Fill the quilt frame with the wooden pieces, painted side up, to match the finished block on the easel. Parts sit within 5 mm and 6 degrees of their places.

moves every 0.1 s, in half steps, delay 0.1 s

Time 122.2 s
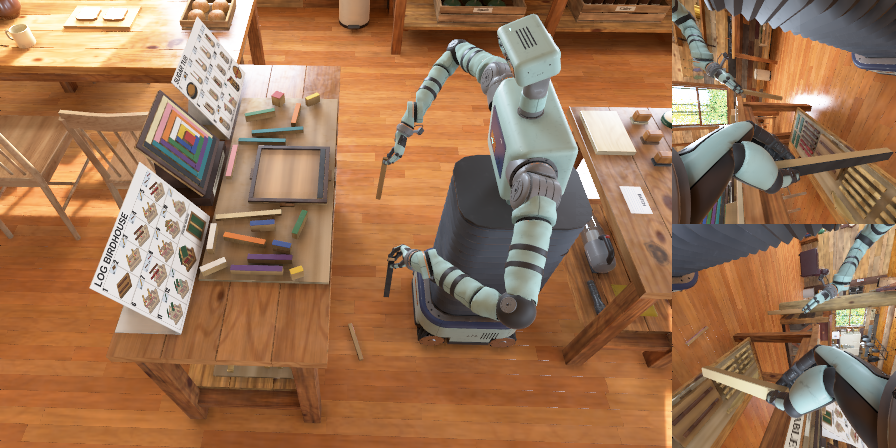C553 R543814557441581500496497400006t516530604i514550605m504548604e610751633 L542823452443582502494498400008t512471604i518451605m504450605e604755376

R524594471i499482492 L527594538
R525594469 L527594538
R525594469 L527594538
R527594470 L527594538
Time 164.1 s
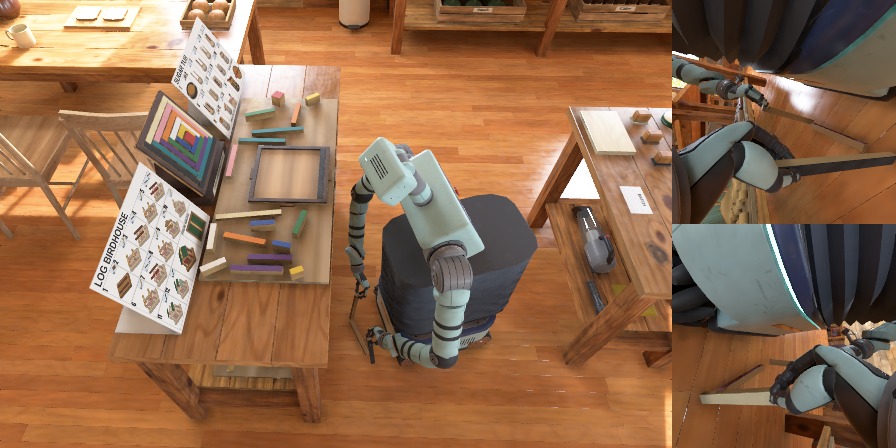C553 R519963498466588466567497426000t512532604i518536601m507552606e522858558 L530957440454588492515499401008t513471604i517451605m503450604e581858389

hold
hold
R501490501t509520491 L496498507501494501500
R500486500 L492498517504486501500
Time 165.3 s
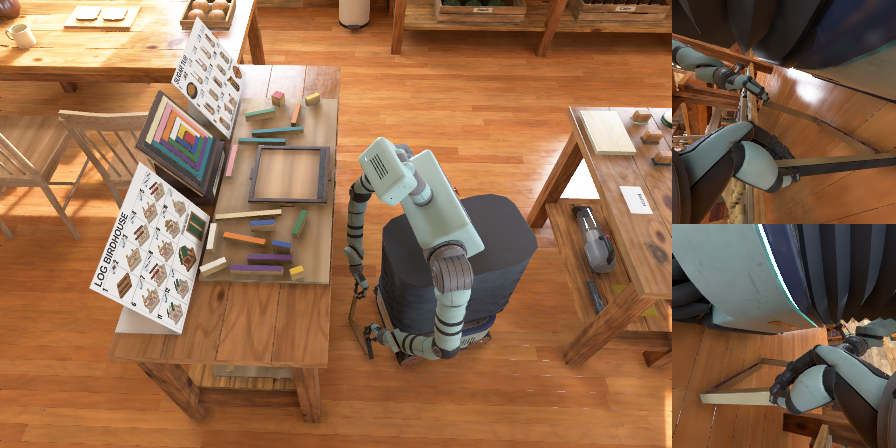C553 R517962497466588466567497426000t512532604i518536601m507552606e521857558 L528959445455589489527502404008t512471604i517451605m503450604e585861398

R498498496 L498498509499498501500
R495500493 L496498516496498502500
R496504496 L497498519493496502500
R500506497 L497498519
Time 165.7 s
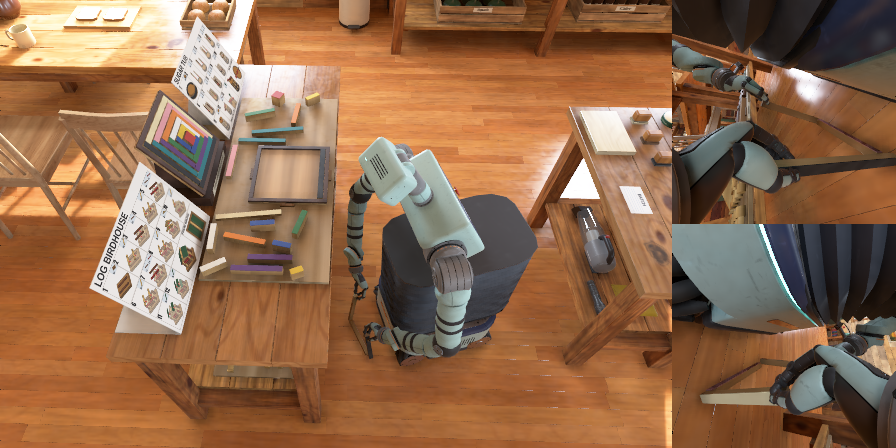C553 R517962496466588466567497426000t512532604i518536601m507552606e520857557 L528959446454588487528501404008t512471604i517451605m503450604e586862400

R501504499 L499498510503498503500
R500502500 L499498501510500507500
L498498496515500508500
L498498496517500508500
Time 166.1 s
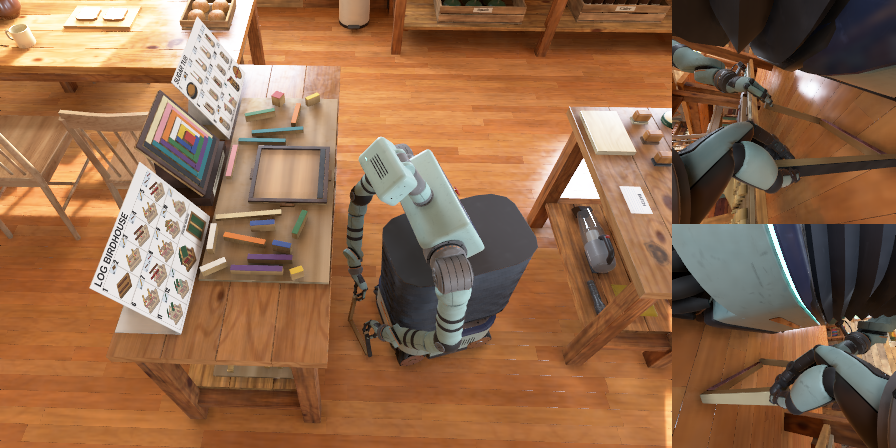C553 R517964496466588466567497426000t512532604i518536601m507552606e521858555 L527960449452587488530503405008t512471604i517451605m503450605e587863403

L500498497517502508500
L500498497514502505500
L500496497509500502500
L500496500503500503500
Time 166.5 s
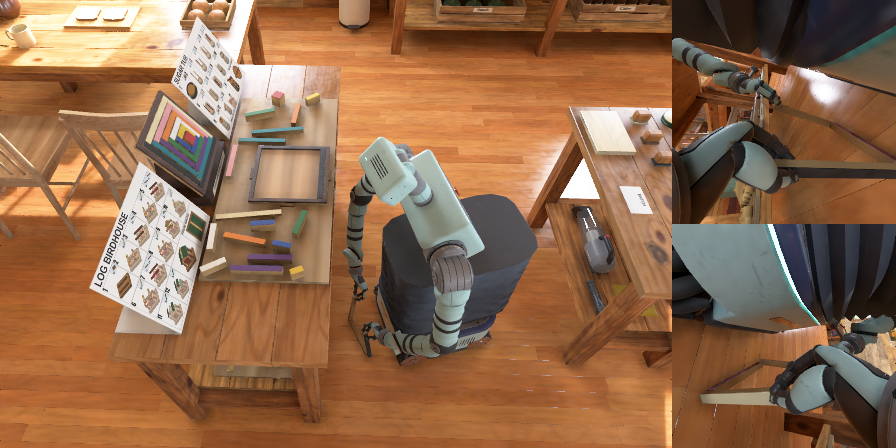C553 R517964496466588466567497426000t512532604i518536601m507552606e521858555 L527960448448586499529516406008t510470604i517451605m503448605e583863402

L499494501t504478491m501511495
L496490507499502499500
L494484513494502497500
Rt510521491 L491480519490502496500
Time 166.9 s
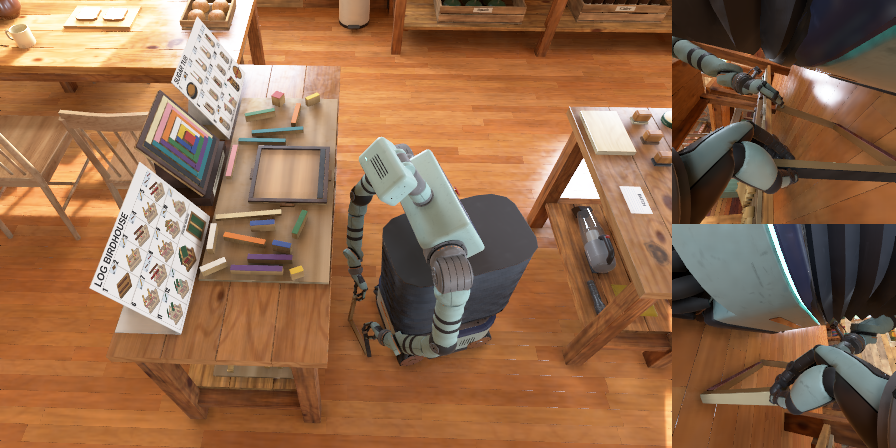C553 R517964496466588466567497426000t512532604i518536601m507552606e521858555 L526959449448585500528517406008t510470604i518452605m504448605e583863401

L490474529488502495500
L487470535485502492500
L483468539483502492500
L481466545481504491500
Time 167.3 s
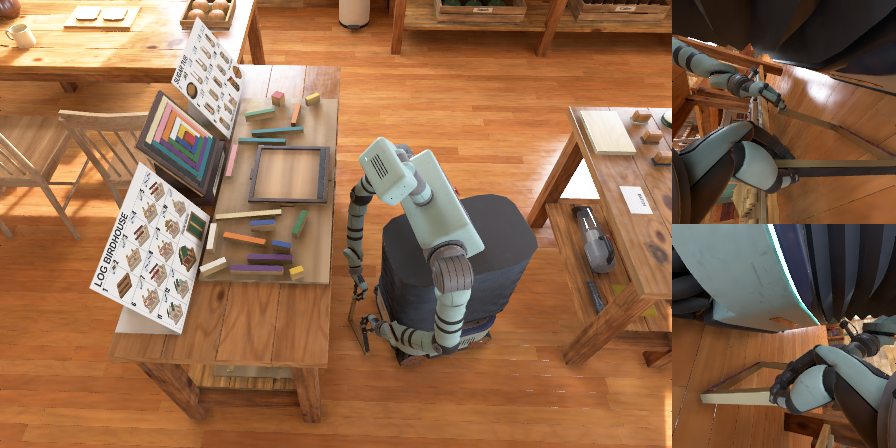C553 R517964496466588466567497426000t512532604i518536601m507552606e521858555 L524954455452587492527507404008t511471604i518452605m504449605e586863402

L481466548483504492500
L482464543486502495500t504477490e500508535
L486460533e505504521
L490456523500502500500e506500503
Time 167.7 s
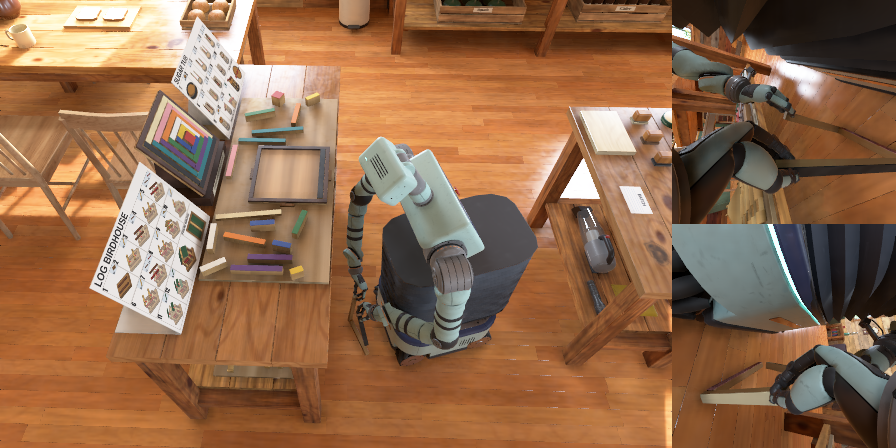C553 R517964496466588466567497426000t512532604i518536601m507552606e521858555 L520947464456588482525493403008t511471604i518452605m504449605e586864408

L491456519504502501500e504500496
L491456519504500501500e501500499
L491458522e500500506
L490460526501500501500
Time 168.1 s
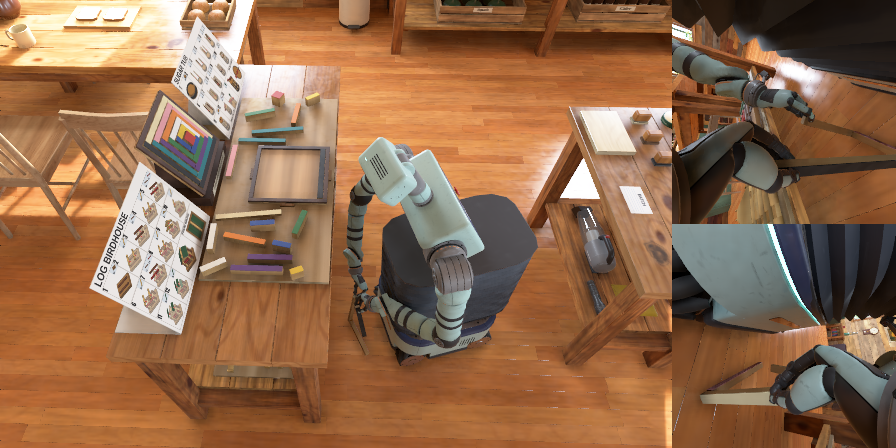C553 R517964496466588466567497426000t512532604i518536601m507552606e521858556 L518938469456588484524494403008t512471604i518452605m504450605e588864408

L490462523503500503500
L490462520504498504500
L494462513507498504500
L497464506510498504500
